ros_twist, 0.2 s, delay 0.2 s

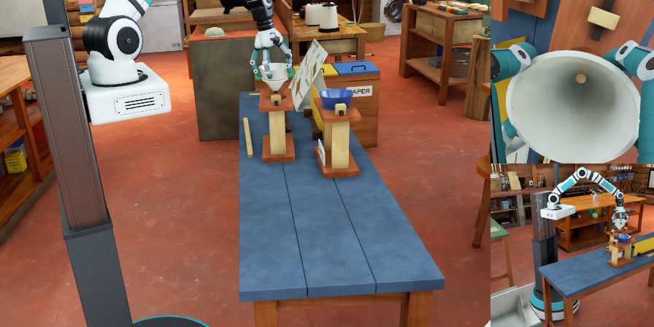R 640 289 315, 15 -7 -99, -47 87 -13, 99, tips 0 -63 146, 53 -17 146, 32 44 146, -32 45 146, -56 -17 147. Base. Camera -81 -1276 713, 32 86 -40, 92 -38 -7

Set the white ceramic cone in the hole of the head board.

twist: {linear: {x: -0.002, y: 0.003, z: -0.095}, angular: {x: 0.00, y: 0.00, z: 0.00}}
gripper: {position: 0.084}
thumb: {thumb_x: 0.000, thumb_y: 0.000, thumb_z: 0.000}
index: {index_x: 0.000, index_y: 0.000, index_z: 0.000}
middle: {middle_x: 0.000, middle_y: 0.000, middle_z: 0.000}
ring: {ring_x: 0.000, ring_y: 0.000, ring_z: 0.000}
little: {little_x: 0.000, little_y: 0.000, little_z: 0.000}
cmd_vel: {linear: {x: 0.000, y: 0.000}, angular: {z: 0.00}}
